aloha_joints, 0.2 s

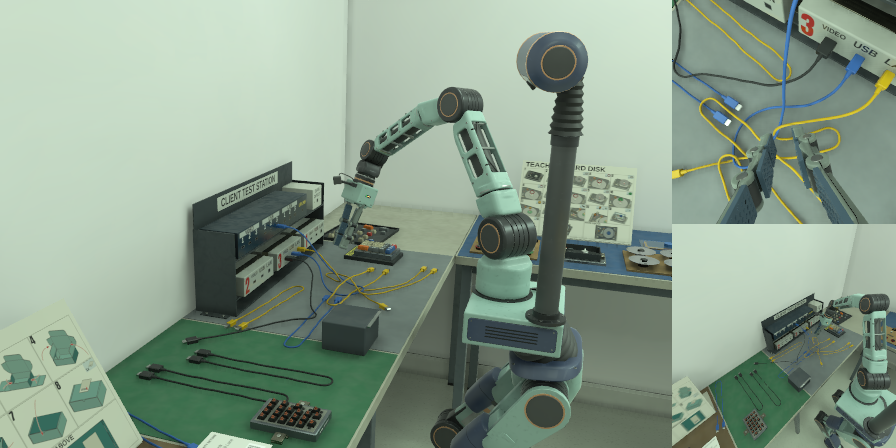R joints 44 30 12 95 20 54 -94, 525 -214 939, 25 29 -92, 76 -65 0, 23. Torso joints 295. Base. Camera -80 1624 1536, 31 -91 -27, -95 -33 2
[0.767, 0.523, 0.213, 1.652, 0.352, 0.949, -1.645, 0.17, 0.295, 0.000, 0.000, 0.000]

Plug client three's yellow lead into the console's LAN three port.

[0.806, 0.522, 0.268, 1.678, 0.302, 1.035, -1.864, 0.17, 0.295, 0.000, 0.000, 0.000]
